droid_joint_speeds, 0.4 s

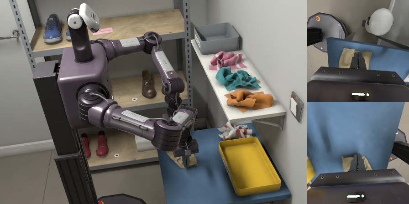R joints 83 37 -110 103 -67 -12 60, 421 -146 30, 1 0 -100, -100 -8 -1, 2. L joints 84 25 -112 100 -67 -10 79, 411 78 28, 0 0 -100, 100 7 0, 2. Torso joints 764. Base. Camera 240 -1318 1207, 4 82 -57, 99 -12 -9

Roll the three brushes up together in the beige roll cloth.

[-0.05, -0.01, -0.02, -0.01, 0.04, -0.04, -0.01, 1.00, -0.04, -0.01, -0.02, -0.03, 0.03, -0.03, -0.02, 1.00, 0.000, 0.000, 0.000, 0.000]
